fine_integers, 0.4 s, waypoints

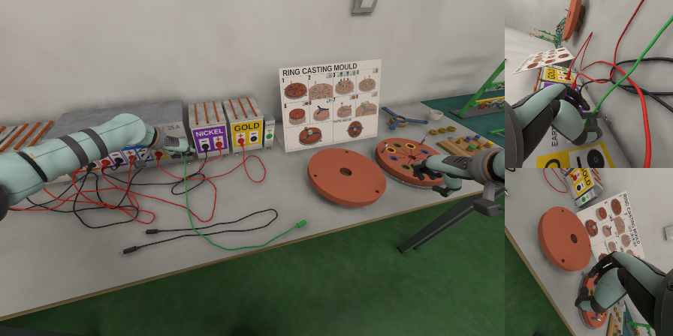R 468 -406 159, 11 -28 -95, 93 37 0, 11, tips 14 23 91, 14 57 91, 6 37 62. L 681 236 54, 39 11 -91, -25 97 0, 8, tips 15 -24 90, 15 -55 91, 6 -36 62. Base. Head 0 34. Camera 185 -1 506, 70 0 -72, 0 -100 0
46805,-40614,15894,16200,23802,-2476,1138,1405,2273,9079,1428,5668,9141,555,3674,6200,68133,23560,5376,-3440,27025,783,836,1459,-2444,9033,1450,-5485,9147,571,-3596,6185,0,0,0,1,6002

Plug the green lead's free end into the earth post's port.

45973,-30886,13486,15366,23593,-2829,1444,1411,2030,9079,1364,5888,9137,552,3687,6193,61618,27065,11419,-6311,26823,1253,809,1478,-2420,9016,1444,-5486,9155,571,-3599,6199,18,4,-3,10,6002
